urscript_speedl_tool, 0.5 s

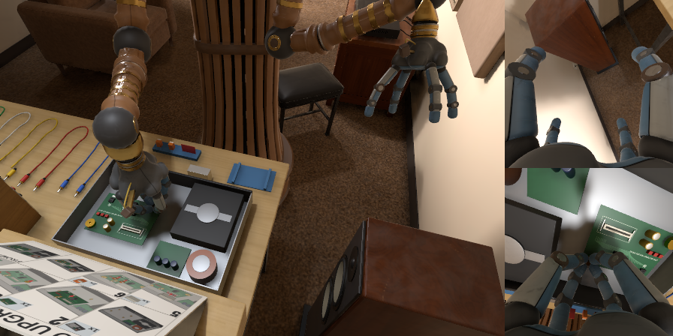R -264 691 429, 0 100 0, -74 0 67, 10, tips 0 -15 180, 14 0 179, -1 15 179, -15 -5 179. L 423 524 616, -1 82 -58, -100 0 2, 195, tips 0 110 179, 110 0 179, 0 -110 179, -110 0 179. Base. Camera 753, 0 78 63, 100 0 0

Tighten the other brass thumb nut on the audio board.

speedl(in_tool([-0.001, 0.000, 0.013, 0.01, 0.01, 0.30]), a=5) # right
rq_move(244) # right
set_thumb([0.000, 0.000, 0.000]) # right
set_index([0.000, 0.000, 0.000]) # right
set_middle([0.000, 0.000, 0.000]) # right
set_ring([0.000, 0.007, 0.000]) # right
speedl(in_tool([0.000, 0.000, -0.001, 0.00, 0.00, 0.00]), a=5) # left
rq_move(0) # left
set_thumb([0.000, 0.000, 0.000]) # left
set_index([0.000, 0.000, 0.000]) # left
set_middle([0.000, 0.000, 0.000]) # left
set_ring([0.000, 0.000, 0.000]) # left
set_base([0.000, 0.000, 0.000])
